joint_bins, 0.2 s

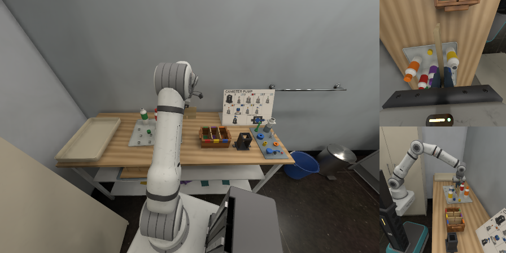R joints 81 34 84 16 67 72, 212 -572 243, 24 9 -97, -35 94 0, 5. Torso joints 534. Base. Head -72 43. Camera -51 71 751, 22 -70 -68, -95 -31 0

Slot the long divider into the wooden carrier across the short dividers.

145 130 132 128 126 112 1 128 128 128 128 128 128
